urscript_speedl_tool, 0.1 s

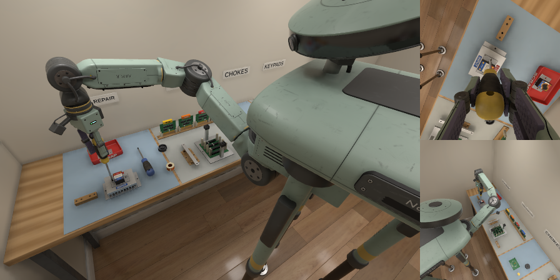R -349 432 463, 0 100 0, -85 0 52, 31. Base. Camera 637, 2 64 77, 100 -3 0

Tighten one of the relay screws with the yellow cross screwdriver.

speedl(in_tool([0.004, 0.000, 0.000, 0.00, 0.01, 2.13]), a=5)
rq_move(255)
set_base([0.000, 0.000, 0.00])
